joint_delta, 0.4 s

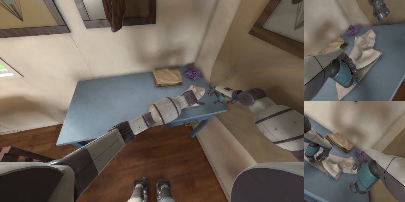R joints 1 59 -1 109 53 -45 7, 594 -465 944, 19 5 -98, 96 21 20, 49, tips 21 23 153, 30 93 155, 5 93 154. L joints 42 -2 -63 83 1 -79 55, 611 -268 837, 0 0 -100, -99 17 0, 8, tips 22 -43 153, 29 -72 155, 6 -72 154. Torso joints 569. Base. Head 0 52. Camera 101 0 1542, 61 0 -79, 0 -100 0

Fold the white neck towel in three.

R500500500500500500500501t500500500i500500500m500500500 L496500499492496510501499t500499500i501500500m500501500 B500500500 E501500
